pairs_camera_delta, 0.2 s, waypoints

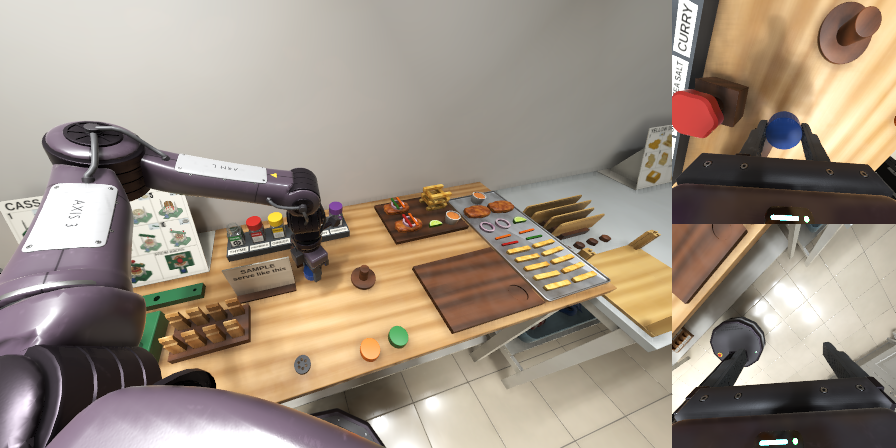R 581 226 268, 0 71 70, 94 24 -25, 110. L -69 134 644, 0 71 70, 59 57 -58, 47. Base. Head 20 44. Camera 619, 0 -71 -70

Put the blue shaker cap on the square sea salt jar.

R: position x=+0 y=+0 z=-1 | L: position x=-7 y=-51 z=-21 rotation rx=-0.3 ry=-10.7 rz=-10.4 grip=-5 | base forward=+0 left=+0 turn_left=+0.0
